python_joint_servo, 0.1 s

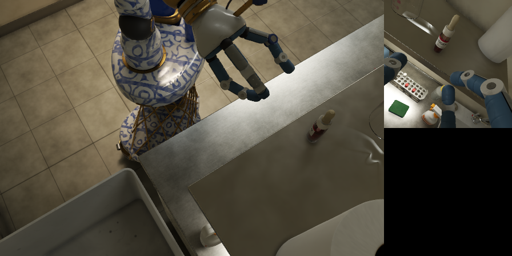R joints -2 1 35 70 22 48 66, 460 386 597, 51 74 -43, 83 -56 1, 43, tips 0 -65 146, 11 6 146, -10 6 146. Torso joints 572. Camera 762 345 1065, -41 -10 -91, -22 98 -1
arm.servo_j([-0.035, 0.022, 0.615, 1.228, 0.382, 0.836, 1.146])
arm.gripper.move(0.043)
arm.move_thumb(0.000, -0.065, 0.146)
arm.move_index(0.011, 0.006, 0.146)
arm.move_middle(-0.010, 0.006, 0.146)
torso.move(0.572)

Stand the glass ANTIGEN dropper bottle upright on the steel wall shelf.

arm.servo_j([-0.006, -0.024, 0.589, 1.256, 0.454, 0.867, 1.101])
arm.move_index(0.010, 0.006, 0.146)
